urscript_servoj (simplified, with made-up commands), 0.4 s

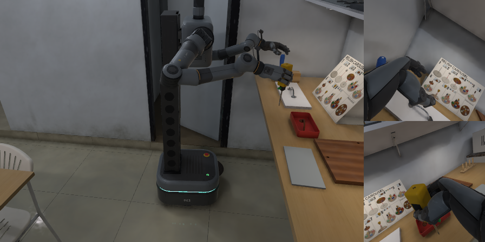R joints -45 59 20 145 9 -36 123, 475 -377 267, 70 51 -50, 61 -79 7, 36, tips 23 19 124, 26 71 125, 6 70 124, -14 68 121. L joints 6 33 -18 127 10 -47 103, 606 121 256, 51 -78 -37, -84 -55 1, 68, tips 17 -4 124, 27 -89 125, 6 -89 125, -13 -40 66. Torso joints 678. Base. Camera 36 -1632 702, -4 88 -48, 100 5 -1
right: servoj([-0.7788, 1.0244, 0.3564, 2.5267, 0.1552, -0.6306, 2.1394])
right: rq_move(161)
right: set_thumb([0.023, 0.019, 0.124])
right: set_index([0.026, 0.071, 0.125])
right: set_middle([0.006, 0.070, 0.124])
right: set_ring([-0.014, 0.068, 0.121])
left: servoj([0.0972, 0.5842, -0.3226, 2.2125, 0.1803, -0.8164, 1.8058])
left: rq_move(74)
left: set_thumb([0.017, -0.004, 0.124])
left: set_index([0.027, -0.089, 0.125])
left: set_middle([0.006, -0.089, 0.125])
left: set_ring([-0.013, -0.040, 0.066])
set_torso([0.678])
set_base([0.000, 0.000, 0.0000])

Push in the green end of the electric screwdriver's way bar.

right: servoj([-0.7900, 1.0216, 0.3673, 2.5286, 0.1619, -0.6243, 2.1351])
right: rq_move(200)
right: set_thumb([0.025, 0.049, 0.116])
right: set_index([0.024, 0.053, 0.120])
right: set_middle([0.006, 0.061, 0.121])
right: set_ring([-0.014, 0.064, 0.120])
left: servoj([0.1016, 0.5772, -0.3280, 2.2112, 0.1708, -0.8214, 1.8085])
set_base([0.000, 0.000, -0.0068])
